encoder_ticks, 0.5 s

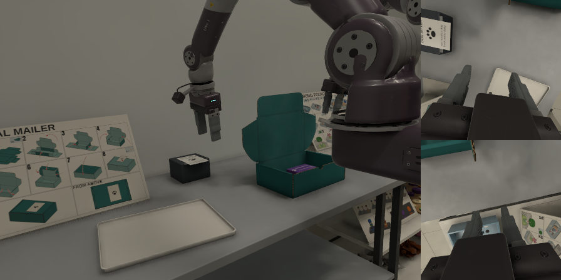R joints 24 41 12 77 15 47 -125, 536 -344 1007, 15 13 -98, 99 2 15, 35. L joints 8 33 14 89 15 38 -109, 527 223 1005, 14 -15 -98, -99 -1 -14, 66. Torso joints 759. Base. Camera -199 639 1153, 85 -49 -20, -51 -86 -7
2317,2511,2186,2922,2217,2578,625,35,2136,2419,2213,3061,2218,2478,807,66,759,0,0,2048

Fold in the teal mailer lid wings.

2308,2503,2188,2930,2214,2573,636,35,2146,2423,2213,3058,2225,2480,792,66,759,0,-74,2043
